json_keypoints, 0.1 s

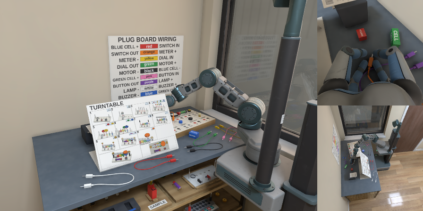R 687 330 28, 35 70 -63, 43 -71 -55, 29, tips 0 -25 157, 24 0 157, 0 23 157, -23 0 157. Base. Camera -467 866 610, 81 -49 -33, -51 -86 2
{"arm": {"points": [645.2, 246.3, 102.9, 676.5, 347.2, 41.0, 697.6, 312.3, 14.0], "thumb": [0.0, -24.6, 157.2], "index": [23.5, 0.0, 156.8], "middle": [0.0, 23.3, 157.4], "ring": [-23.5, 0.0, 157.4]}, "base": [0.0, 0.0, 0.000]}

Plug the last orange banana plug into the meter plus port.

{"arm": {"points": [645.4, 246.2, 101.2, 678.0, 344.7, 37.3, 696.1, 314.5, 14.0], "thumb": [0.0, -17.6, 158.2], "index": [17.5, 0.0, 157.8], "middle": [0.0, 15.4, 158.4], "ring": [-15.5, 0.0, 158.4]}, "base": [-0.1, 0.0, 0.000]}
